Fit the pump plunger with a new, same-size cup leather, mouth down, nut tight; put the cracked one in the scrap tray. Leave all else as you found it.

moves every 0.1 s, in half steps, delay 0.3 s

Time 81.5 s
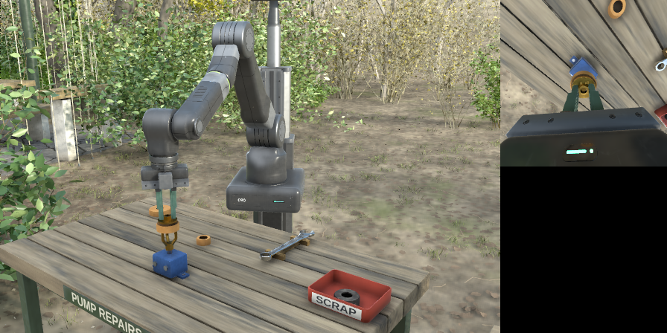C515 R445607530500600500600500500018e485500598

R500498500500616500500
R500498500500616500500
R500498500498616500500
R500498500498616502500
R500498500500616500500
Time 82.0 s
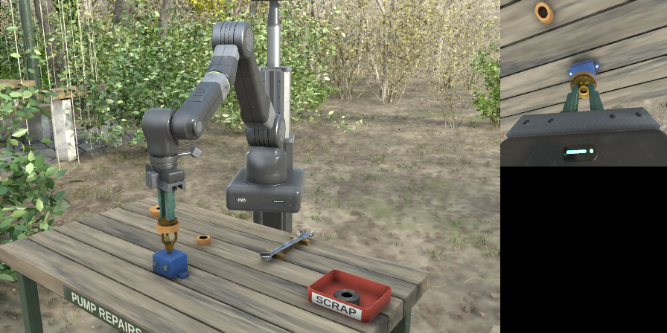C515 R445607530500600500548500412018e485500598

R500498500500616500500
R500498500498616500500
R500498500498616500500
R500498500500616500500
R500498500500612500500
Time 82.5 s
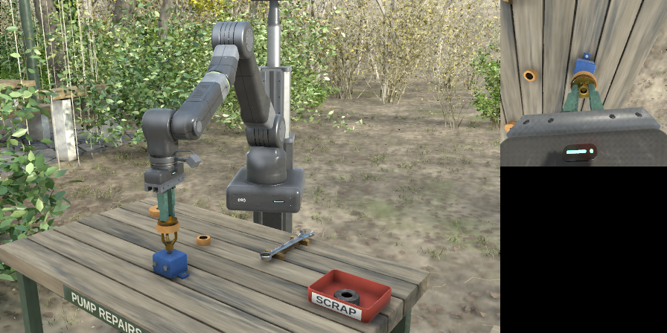C515 R445607530500600500445500416018e485500598

R500498500500594502500
R500498500500572502500
R500496500498542500500
hold
hold
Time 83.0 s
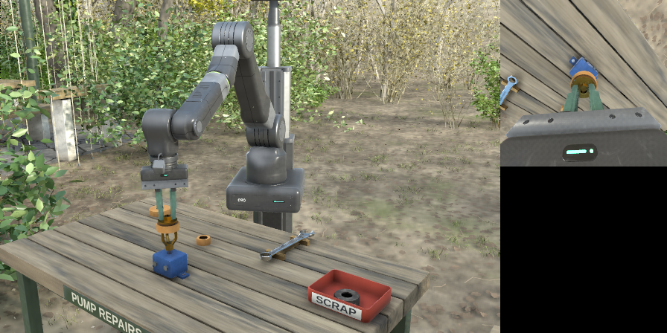C515 R445607530500600500400500498019e485500598

R500496500500500500511
hold
hold
hold
R502500502498494502500
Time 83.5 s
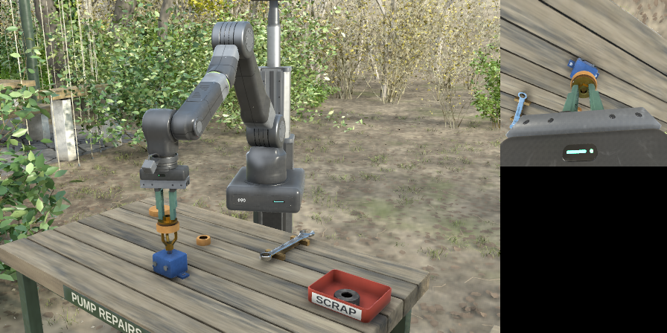C515 R445607530500600500401500511019e485500598

R502500504498470502500
R502498504500442500500
R500498502500416500500
R500498500500396500500
R502498502500388500500
